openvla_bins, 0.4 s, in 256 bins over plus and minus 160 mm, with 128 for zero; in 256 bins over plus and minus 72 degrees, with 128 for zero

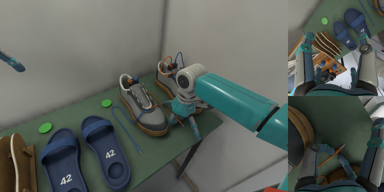R 139 99 551, 0 71 70, -84 38 -39, 15, tips 0 -14 111, 96 0 108, 0 14 111, -96 0 108. L -309 -28 243, 0 71 70, 81 -41 42, 126, tips 0 73 123, 73 0 123, 0 -73 123, -73 0 123. Base. Head -36 44. Camera 462, 0 -71 -70

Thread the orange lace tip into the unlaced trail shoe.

128 132 131 128 128 128 29 128 128 128 128 128 128 128 128 128 128 128 128 128 128 128 128 128 128 255 128 128 128 128 128 128 128 128 128 128 128 128 128 128 128 128 128
